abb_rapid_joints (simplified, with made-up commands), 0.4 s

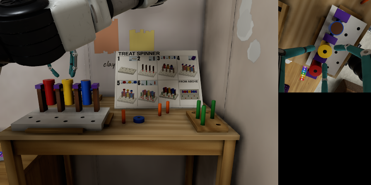R joints 125 40 -101 113 -67 90 71, 414 -82 183, 1 -1 -100, -100 0 -1, 56, tips 0 -35 199, 30 18 200, -30 17 199. Torso joints 280. Camera -298 -439 287, 97 9 -24, 9 -100 -1
MoveAbsJ [125.1,39.6,-100.9,113.0,-66.8,89.7,71.0], v10, fine, tool0;
g_MoveTo 56.3;
Set_thumb [0.0,-34.7,199.1];
Set_index [29.8,17.5,199.6];
Set_middle [-29.8,17.2,199.4];
Set_torso [280.4];

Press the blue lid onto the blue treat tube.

MoveAbsJ [125.9,40.3,-100.4,112.6,-65.9,90.8,70.8], v20, fine, tool0;
g_MoveTo 57.6;
Set_thumb [0.0,-35.8,199.2];
Set_index [30.4,17.7,199.6];
Set_middle [-29.5,16.9,199.0];
